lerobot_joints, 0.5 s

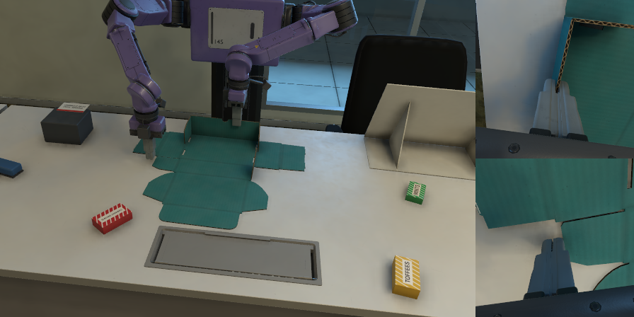R joints 105 26 49 69 -40 -77 56, 609 -208 766, 0 1 -100, 6 100 1, 0. L joints 112 22 62 105 -51 -80 4, 443 39 810, 0 0 -100, 100 -5 0, 3. Torso joints 633. Base. Camera 1692 118 1483, -84 -5 -55, -8 100 4
{"right_j1.pos": 105.5, "right_j2.pos": 25.6, "right_j3.pos": 49.0, "right_j4.pos": 68.8, "right_j5.pos": -39.8, "right_j6.pos": -76.9, "right_j7.pos": 56.5, "right_grip.pos": 0, "left_j1.pos": 111.8, "left_j2.pos": 22.3, "left_j3.pos": 62.2, "left_j4.pos": 104.7, "left_j5.pos": -51.2, "left_j6.pos": -79.7, "left_j7.pos": 3.7, "left_grip.pos": 3, "t1.pos": 632.6, "forward.pos": 0.0, "left.pos": 0.0, "turn_left.pos": 0.0}

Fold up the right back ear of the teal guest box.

{"right_j1.pos": 104.2, "right_j2.pos": 24.9, "right_j3.pos": 48.9, "right_j4.pos": 66.2, "right_j5.pos": -40.0, "right_j6.pos": -77.0, "right_j7.pos": 54.8, "right_grip.pos": 5, "left_j1.pos": 110.5, "left_j2.pos": 21.8, "left_j3.pos": 61.6, "left_j4.pos": 104.0, "left_j5.pos": -52.7, "left_j6.pos": -78.6, "left_j7.pos": 3.6, "left_grip.pos": 0, "t1.pos": 631.7, "forward.pos": 0.0, "left.pos": 0.0, "turn_left.pos": 0.0}
